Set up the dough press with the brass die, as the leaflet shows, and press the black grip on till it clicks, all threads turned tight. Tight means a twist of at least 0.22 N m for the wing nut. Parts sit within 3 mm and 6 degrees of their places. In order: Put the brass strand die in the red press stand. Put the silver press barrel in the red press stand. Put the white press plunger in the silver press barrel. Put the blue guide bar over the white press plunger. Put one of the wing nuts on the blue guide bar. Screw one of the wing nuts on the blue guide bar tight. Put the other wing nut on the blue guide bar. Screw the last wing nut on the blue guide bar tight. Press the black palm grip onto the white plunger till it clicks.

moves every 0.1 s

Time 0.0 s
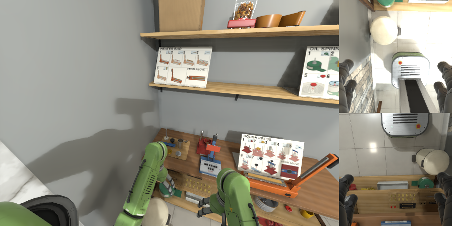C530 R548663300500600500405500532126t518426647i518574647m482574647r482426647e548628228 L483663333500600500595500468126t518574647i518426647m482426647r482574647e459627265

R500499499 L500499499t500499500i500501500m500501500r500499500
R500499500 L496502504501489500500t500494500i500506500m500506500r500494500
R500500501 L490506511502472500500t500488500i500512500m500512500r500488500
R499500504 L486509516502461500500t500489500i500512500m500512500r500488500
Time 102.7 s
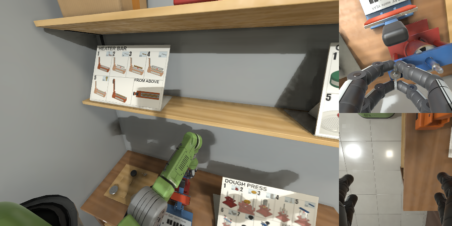C530 R649664224500600500529500596126t518426647i518574647m482574647r482426647e576624222 L524665351500600500427500568000t518506646i518492647m482494646r482508646e479615289

L498499499500555500500
L498499499500555500500
L498499499500555500500e500498500
L498499499500555500500e500502501
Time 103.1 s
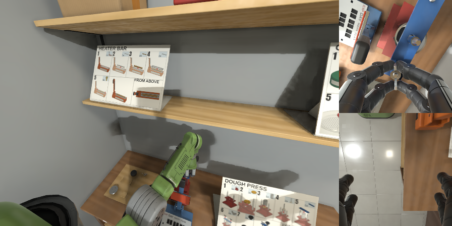C530 R649664224500600500529500596126t518426647i518574647m482574647r482426647e576624222 L525665351500600500501500600000t518506646i518492647m482494646r482508646e479612289

L498499499500555500500
Re501499500 L498499499500555500500e500501501
L497499500500555500500
L497499500500555500500
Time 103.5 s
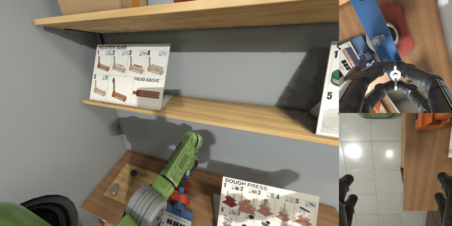C530 R649663224500600500529500596126t518426647i518574647m482574647r482426647e576623222 L524664351500600500574500567000t518506646i518492647m482494646r482508646e479611289

L498499500500555500500
L498499500500555499500
L498499500500555499500
L498499500500555500500
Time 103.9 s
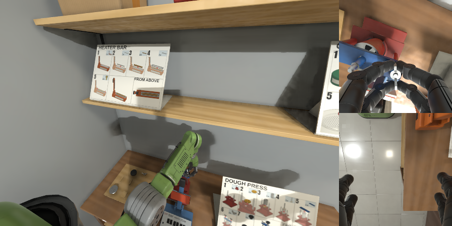C530 R649663224500600500529500596126t518426647i518574647m482574647r482426647e576623222 L524664351500600500600500491000t518506646i518492647m482494646r482508646e479608289

L498499500500555500500
L498499500500555499500
L498499500500553499500
L498499500500544500500
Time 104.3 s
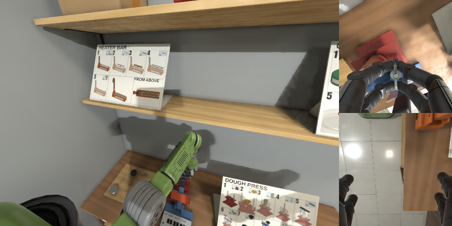C530 R649663224500600500529500596126t518426647i518574647m482574647r482426647e576623222 L524664351500600499562499421000t518506646i518492647m482494646r482508646e479604289

L498499500501533500500
L498499500501519500500
hold
hold
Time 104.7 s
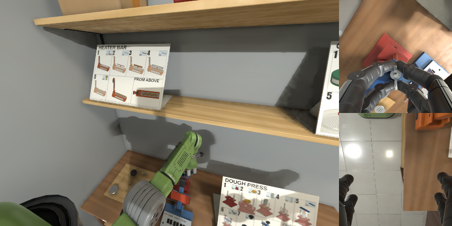C530 R649663224500600500529500596126t518426647i518574647m482574647r482426647e576623222 L524664351500600500534500406000t518506646i518492647m482494646r482508646e479604288

hold
L499498500t500492496i500513494m500511495r500487495
Re501499500 L499496500500499500500t500499500i500501500m500501500r500499500e501505502
Re501498500 L498489500500495500500t500501500i500499500m500499500r500501500e501506502
L498482499500487500500t500501500i500498500m500499500r500501500
